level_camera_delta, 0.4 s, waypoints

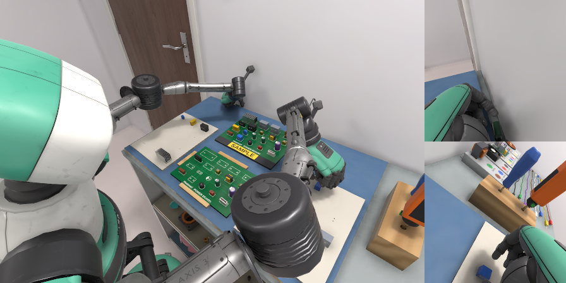R 256 492 379, 0 100 0, 72 0 -70, 21, tips 15 21 124, 15 71 125, 7 44 74, -10 40 66, -21 39 59. L 69 528 893, 37 85 37, 72 -1 -70, 24, tips 15 -20 125, 15 -74 126, 6 -43 74, -10 -40 66, -21 -39 60. Base. Camera 551, -6 64 76, 100 10 0

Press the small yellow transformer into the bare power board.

R500500500500500500501t500500500i500500500m500500500r500500500l500500500 L502508500500498502499t500500500i500500500m500500500r500500500l500500500 B500500500
